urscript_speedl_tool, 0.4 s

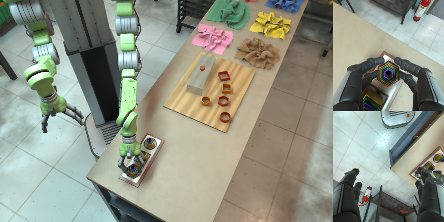R -441 964 625, 4 99 -11, 97 -1 22, 126, tips 18 -74 147, 18 74 147, -18 74 147, -18 -74 147. L -175 1180 510, 3 84 -54, -100 0 -6, 20, tips 18 20 145, 18 -17 143, -18 -29 146, -18 29 146. Base. Camera 1237, -2 82 58, 100 2 0

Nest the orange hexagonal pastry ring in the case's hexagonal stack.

speedl(in_tool([0.000, 0.000, 0.000, 0.00, 0.00, 0.00]), a=5) # right
rq_move(0) # right
set_thumb([0.000, 0.000, 0.000]) # right
set_index([0.000, 0.000, 0.000]) # right
set_middle([0.000, 0.000, 0.000]) # right
set_ring([0.000, 0.000, 0.000]) # right
speedl(in_tool([-0.005, 0.001, 0.008, 0.00, 0.00, 0.00]), a=5) # left
rq_move(167) # left
set_thumb([0.000, 0.031, 0.005]) # left
set_index([0.000, -0.038, 0.008]) # left
set_middle([0.000, -0.038, 0.005]) # left
set_ring([0.000, 0.038, 0.006]) # left
set_base([0.000, 0.000, 0.000])
